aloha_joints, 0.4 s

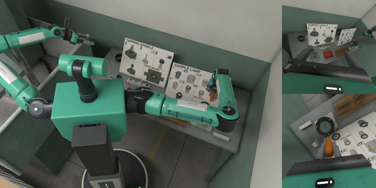R joints 76 118 -91 103 -87 75 -148, 244 -728 1088, -1 0 -100, 73 68 -1, 25. L joints 126 45 -117 113 135 -28 173, 562 42 1346, 23 -78 -58, -85 -45 27, 110. Torso joints 792. Base. Camera -562 -188 2283, 59 -5 -81, -9 -100 -1
[2.200, 0.777, -2.038, 1.977, 2.352, -0.495, 3.013, 1.00, 1.322, 2.063, -1.596, 1.806, -1.519, 1.312, -2.582, 0.23, 0.792, 0.000, 0.000, 0.000]

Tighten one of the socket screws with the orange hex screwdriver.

[2.199, 0.776, -2.039, 1.976, 2.351, -0.494, 3.013, 1.00, 1.332, 2.059, -1.619, 1.805, -1.532, 1.300, -2.302, 0.00, 0.792, 0.000, 0.000, 0.000]
